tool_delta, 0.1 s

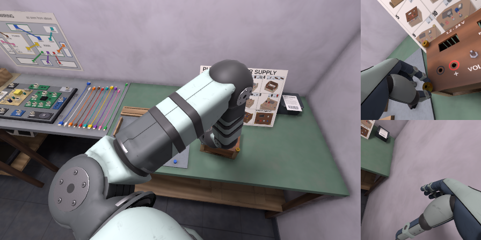R 520 214 -184, 0 100 0, 69 0 73, 81, tips 13 -10 103, 18 89 104, 3 90 105, -11 90 102. L 102 668 405, -1 100 0, 24 1 -97, 3, tips 7 -28 105, 20 -48 106, 6 -37 59, -8 -35 52. Base. Head 43 52. Camera 763, 0 79 62, 100 0 0

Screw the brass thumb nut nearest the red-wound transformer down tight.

R500500500 L500500500500500500497t500492499i501507498m500500500r500500500 B500500500
